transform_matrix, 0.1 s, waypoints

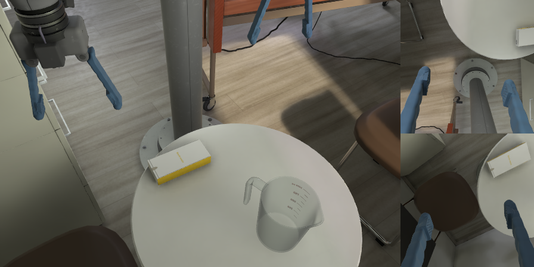R 458 -521 992, 0 0 -100, 42 91 0, 124. L 491 -33 983, 0 0 -100, -42 -91 0, 124. Camera 933 -585 1385, -54 39 -74, 58 81 0
right matrix: -0.908 0.420 0.000 0.458 0.420 0.908 0.000 -0.521 0.000 0.000 -1.000 0.992; gripper: 0.124
left matrix: 0.908 -0.419 0.000 0.491 -0.419 -0.908 0.000 -0.033 0.000 0.000 -1.000 0.983; gripper: 0.124

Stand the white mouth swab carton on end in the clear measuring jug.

stay
